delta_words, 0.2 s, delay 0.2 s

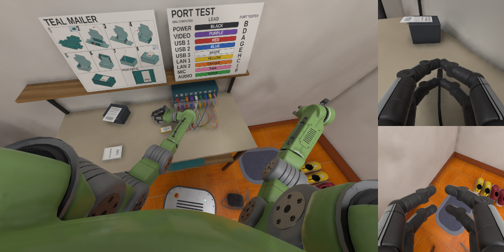R 653 578 427, 55 67 50, 68 0 -74, 13, tips 18 -14 147, 18 14 146, -18 15 147, -18 -15 147. L -224 677 500, -88 35 32, 34 0 94, 0, tips 18 4 147, 18 -7 148, -18 -10 148, -18 6 147. Base. Camera 739, 0 85 52, 100 0 0

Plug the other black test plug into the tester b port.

R right 0 close 1t500500500i500500500m500501500r500500500 L up 9 tipaway 0t500487493i500520490m500519491r500484492 B500500500
